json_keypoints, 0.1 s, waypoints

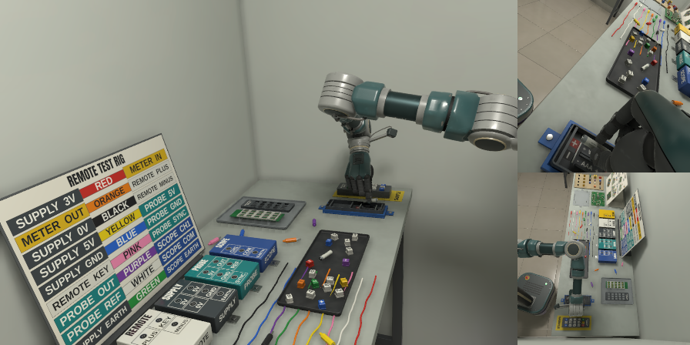R -51 -516 53, -5 15 -99, 95 31 0, 0, tips 15 37 124, 16 57 127, 6 44 71, -10 40 63, -22 40 57. Base. Camera 1039 26 561, -70 -64 -32, -64 76 -10
{"arm": {"points": [-44.9, -534.7, 171.4, -60.9, -519.5, 53.1, -41.9, -513.4, 53.0], "thumb": [15.1, 37.1, 124.3], "index": [15.7, 57.4, 126.6], "middle": [6.2, 43.5, 70.8], "ring": [-9.7, 40.3, 62.8], "little": [-21.7, 40.0, 56.8]}, "base": [0.0, 0.0, 0.000]}

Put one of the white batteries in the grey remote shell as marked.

{"arm": {"points": [-45.7, -535.3, 166.9, -62.4, -520.3, 48.6, -42.7, -514.5, 48.3], "thumb": [15.7, 41.1, 123.2], "index": [16.4, 52.2, 125.8], "middle": [6.2, 43.5, 70.7], "ring": [-9.8, 40.3, 63.3], "little": [-21.3, 39.1, 58.2]}, "base": [-0.2, -0.3, 0.001]}
